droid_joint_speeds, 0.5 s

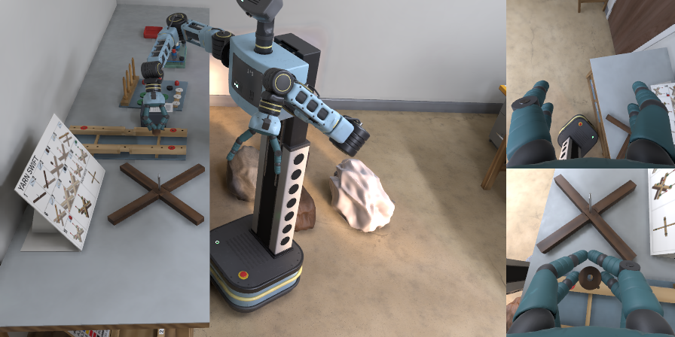R joints 87 82 -102 130 -84 45 -117, 405 -180 170, 23 55 -80, 92 -39 0, 0, tips 18 -11 130, 19 3 129, -19 22 131, -19 -24 131. L joints 130 91 -89 114 -97 109 -23, 402 470 436, 42 24 -88, 73 -67 16, 112, tips 19 66 131, 19 -66 131, -19 -66 131, -19 66 131. Torso joints 755. Base. Camera 1015 1272 1196, -48 -63 -61, -83 56 7

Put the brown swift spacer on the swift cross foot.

[0.00, -0.95, 0.09, -0.74, 0.42, 0.15, -0.48, 1.00, 0.000, -0.004, 0.001, 0.000, 0.004, 0.003, 0.000, 0.005, 0.002, 0.000, -0.005, 0.002, 0.00, 0.00, 0.00, 0.00, 0.00, 0.00, 0.00, 0.00, 0.000, 0.000, 0.000, 0.000, 0.000, 0.000, 0.000, 0.000, 0.000, 0.000, 0.000, 0.000, 0.000, 0.000, 0.000, 0.000]
